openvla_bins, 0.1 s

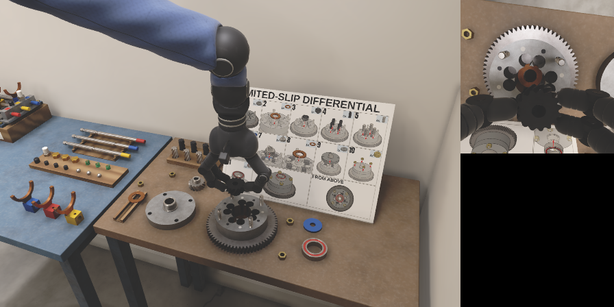R 14 82 932, 5 81 58, -95 -15 29, 39, tips 0 -32 158, 15 30 160, -15 30 160. Base. Camera 1524, -6 -82 -57

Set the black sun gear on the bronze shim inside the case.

130 132 129 129 131 130 40 128 128 128 128 128 128 128 128 128 128 128 128
